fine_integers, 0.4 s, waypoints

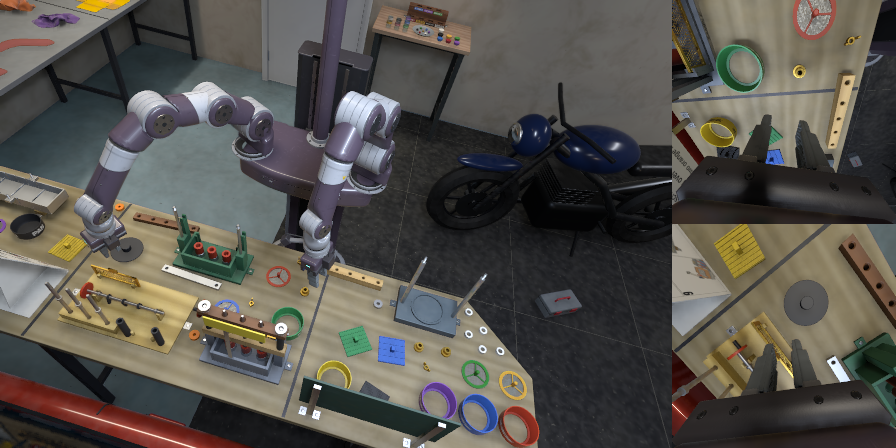R 465 -466 134, -10 -20 -97, -90 43 0, 24. L 380 133 171, 4 13 -99, -97 26 0, 35. Base. Camera 976 208 1132, -64 -6 -77, -25 96 13
46502,-46638,13371,15669,-24935,1735,2362,38028,13274,17077,-18450,24013,1291,3528,0,0,0

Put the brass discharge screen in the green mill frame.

49260,-46958,10506,20869,-20727,2712,2362,38027,13279,17069,-18453,24014,1291,3528,-23,-18,-1
